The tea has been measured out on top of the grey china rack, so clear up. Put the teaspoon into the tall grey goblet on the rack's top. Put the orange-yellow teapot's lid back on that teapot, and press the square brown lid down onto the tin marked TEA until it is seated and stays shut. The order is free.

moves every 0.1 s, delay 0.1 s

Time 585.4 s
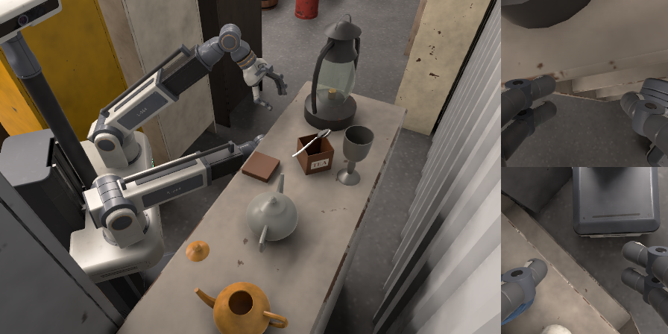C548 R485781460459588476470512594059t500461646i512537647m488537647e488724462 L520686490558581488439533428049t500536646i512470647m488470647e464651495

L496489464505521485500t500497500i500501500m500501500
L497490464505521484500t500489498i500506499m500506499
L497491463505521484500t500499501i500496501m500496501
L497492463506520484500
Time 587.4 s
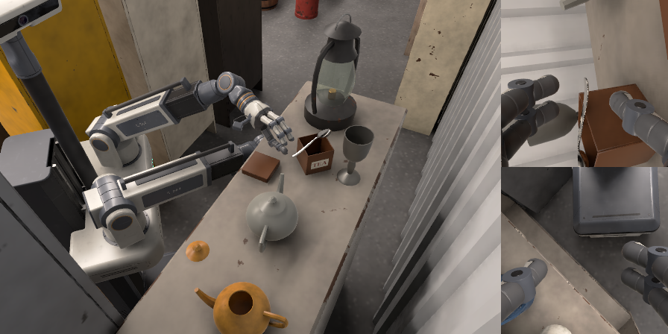C548 R485781460459588476470512594059t500461646i512537647m488537647e488724462 L523673424561525425493596527040t500529646i512472647m488472647e464669473

hold
hold
L499498500
L498497500
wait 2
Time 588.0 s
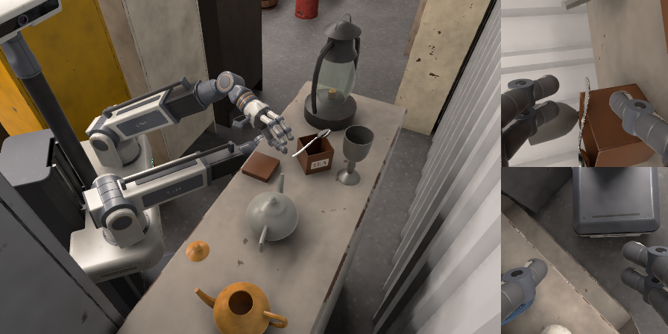C548 R485781460459588476470512594059t500461646i512537647m488537647e488724462 L523673424561525425493596526040t500529646i512472647m488472647e464668474

hold
L508502497t500495500i500505500m500505500
L515505494
L515505493t500495500i500506500m500506500
L511503493500499500500t500499500i500501500m500501500
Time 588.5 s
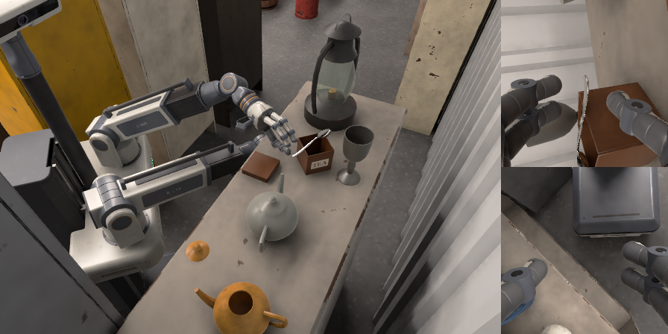C548 R485781460459588476470512594059t500461646i512537647m488537647e488724462 L527674423561525425493596526033t500526646i512475647m488475647e467669473

L507502494t500495499i500504499m500504499
L504501496t500496500i500504500m500504500
L502500497t500495500i500505500m500505500
L501499498t500496500i500504500m500504500
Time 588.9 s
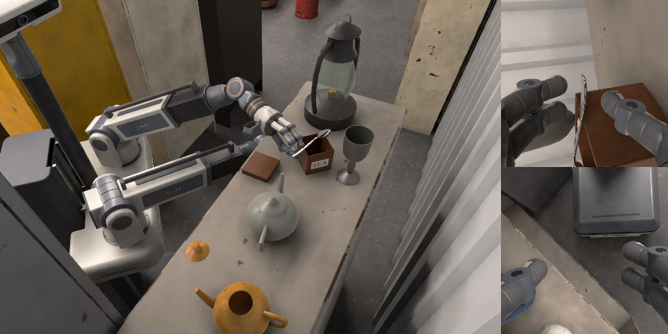C548 R485781460459588476470512594059t500461646i512537647m488537647e488724462 L531676421561525425492596526023t500521645i512480647m488480647e471670470

L500499499t500495500i500505500m500505500
Lt500495500i500505500m500505500
Lt500496500i500505500m500505500
Lt500495500i500505500m500505500
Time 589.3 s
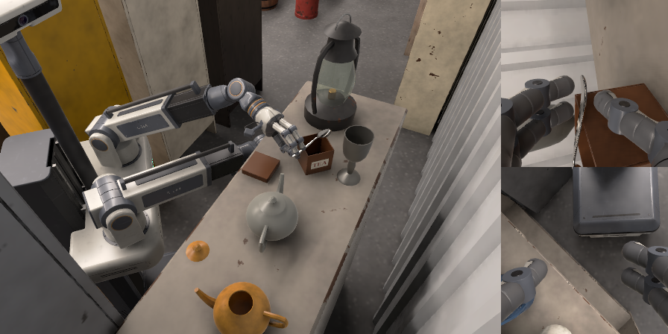C548 R485781460459588476470512594059t500461646i512537647m488537647e488724462 L531676420561525425492596526012t500515645i512485647m488485647e472670470

Lt500496500i500505500m500505500
Lt500496500i500505500m500505500
Lt500495500i500505500m500505500
Li500505500m500501500
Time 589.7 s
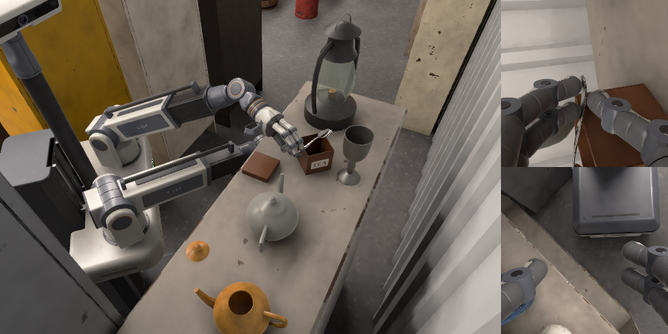C548 R485781460459588476470512594059t500461646i512537647m488537647e488724462 L531676420561525425492596526003t500510645i512490647m488490647e472670470

Lt500498499i500503499m500503499
Lt500494497i500506497m500507497
Lt500489494i500509495m500511495
Lt500489494i500509495m500511495
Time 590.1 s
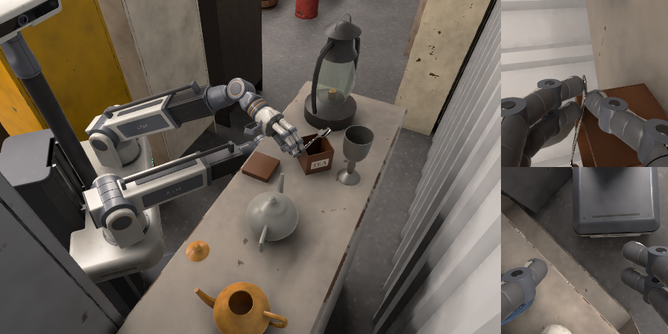C548 R485781460459588476470512594059t500461646i512537647m488537647e488724462 L531676420561525425492596526000t500508645i512492647m488491647e472670470

L499498500t500488495i500510496m500512495
L499493500t500489495
L499486500499500501500i500510496
L499478499494499504500i500511495m500510496
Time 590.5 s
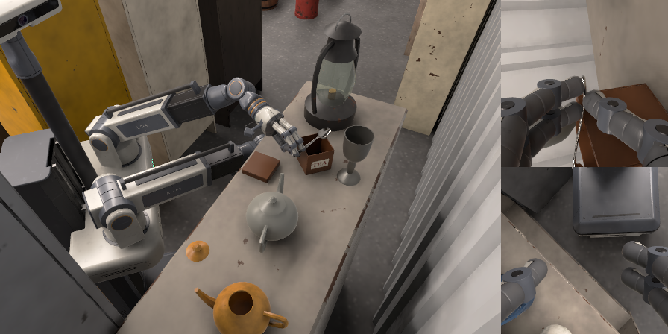C548 R485781460459588476470512594059t500461646i512537647m488537647e488724462 L531674420561525425492596526000t500508645i512492647m488493647e472668470

L499472498488497507500
L501466497483496509500
L504461496480496510500
L509460496479496511500
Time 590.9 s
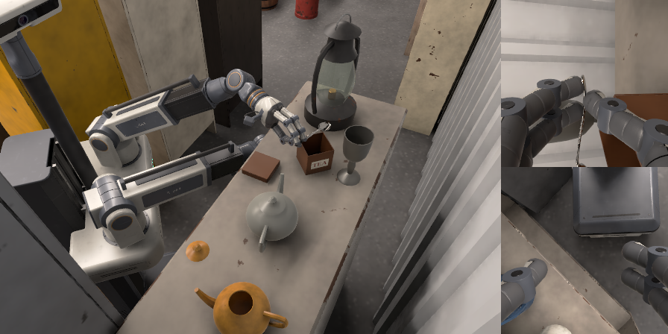C548 R485781460459588476470512594059t500461646i512537647m488537647e488724462 L532662419562517424481598507000t500508645i512492647m488493647e473661469

L511461496479497512500
L513462496478497511500
L514463496478496511500
L515464496479496511500
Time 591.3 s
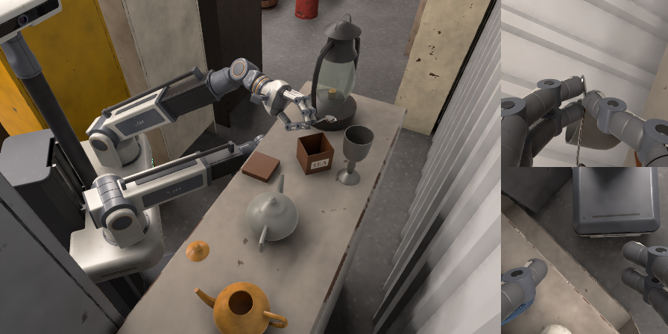C548 R485781460459588476470512594059t500461646i512537647m488537647e488724462 L538645418564503424465590475000t500508645i512492647m488493647e478654468

L516465496479497511500
L516467496479497511500
L516470495479497511500
L517475494479498512500
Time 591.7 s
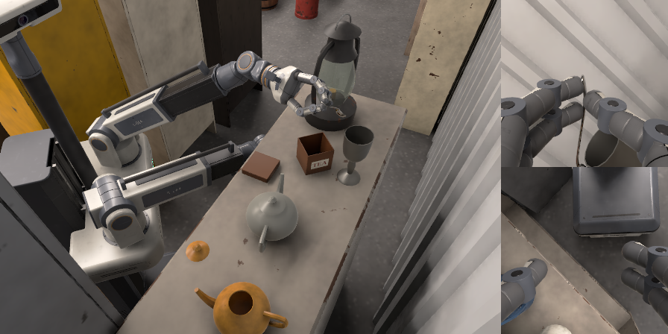C548 R485781460459588476470512594059t500461646i512537647m488537647e488724462 L545631416568491428453571447000t500508645i512492647m488493647e483648464

L517480494478498512500
L517486493479498512500
L515491493480499511500
L512495495483499510500
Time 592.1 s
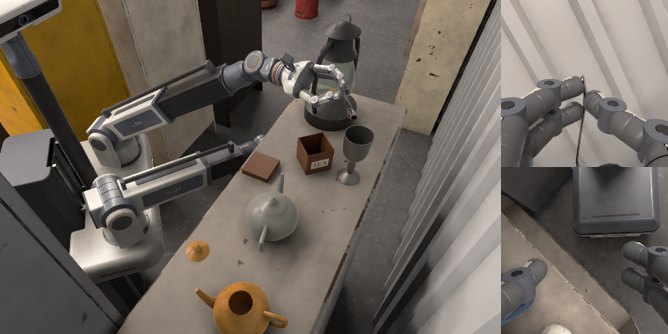C548 R485781460459588476470512594059t500461646i512537647m488537647e488724462 L552624414572482433446545429000t500508645i512492647m488493647e487646460

L509497496487499508500
L504498497493500504500
L500499499
hold
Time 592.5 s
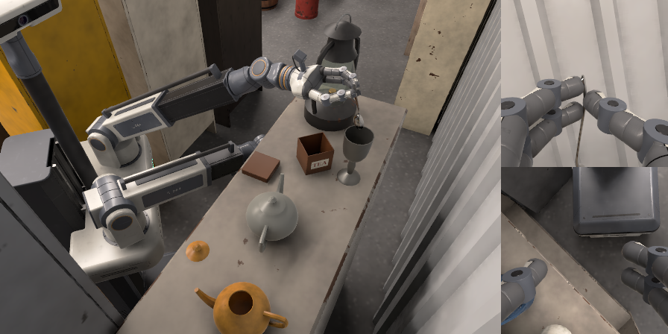C548 R485781460459588476470512594059t500461646i512537647m488537647e488724462 L557622412575478437442524422000t500508645i512492647m488492647e490647456

hold
L499510500
L500522500
L500530501
